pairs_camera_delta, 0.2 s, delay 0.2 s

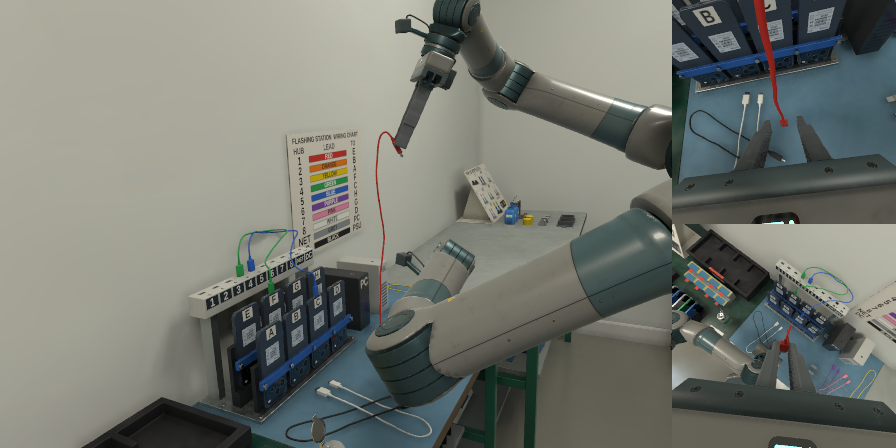R 128 -163 965, -37 91 19, -1 -21 98, 16. L 104 273 1046, -44 78 45, 53 -18 83, 46. Base. Camera 566, -5 -98 -21

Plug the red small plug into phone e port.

R: position x=+0 y=+0 z=+0 grip=-16 | L: position x=-4 y=+0 z=+3 rotation rx=+0.1 ry=+2.4 rz=+0.5 grip=-36 | base forward=+0 left=+0 turn_left=+0.0
